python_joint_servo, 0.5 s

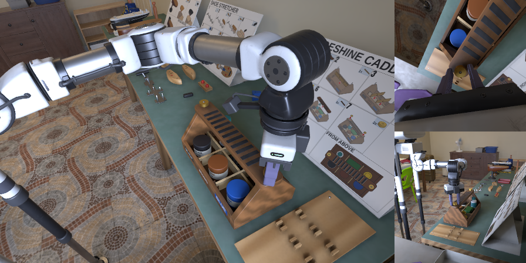R joints 0 91 81 91 89 99 144, 626 -389 159, 0 1 -100, 83 56 1, 35. Torso joints 595. Base. Camera 369 -539 514, 41 63 -66, 79 -61 -9
arm.servo_j([0.001, 1.588, 1.419, 1.593, 1.549, 1.733, 2.521])
arm.gripper.move(0.035)
torso.move(0.595)
base.move(0.000, 0.000, 0.000)

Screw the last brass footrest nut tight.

arm.servo_j([-0.001, 1.592, 1.422, 1.595, 1.545, 1.730, 1.458])
